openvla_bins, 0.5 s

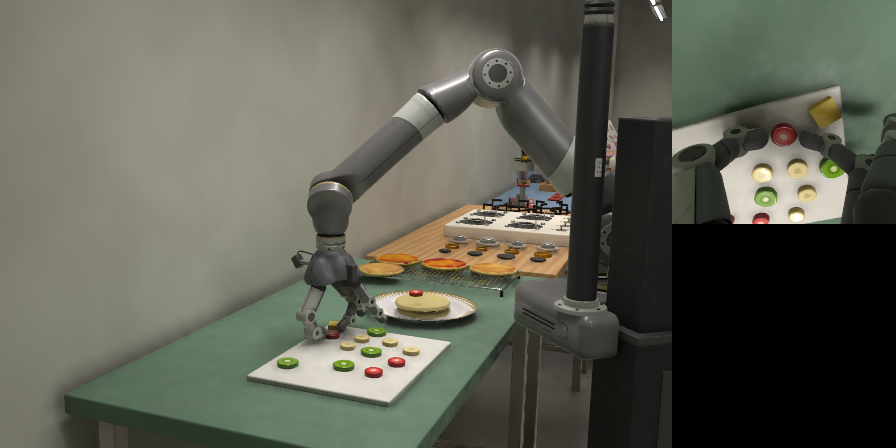R -9 221 1589, 1 98 18, 69 -14 71, 37, tips 0 -31 158, 30 125 157, 0 29 160, -30 123 159. Base. Camera 510, 1 -99 -17

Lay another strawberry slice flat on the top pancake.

128 128 128 128 128 128 14 128 135 128 128 128 128 128 119 128 128 127 129 128 128 128
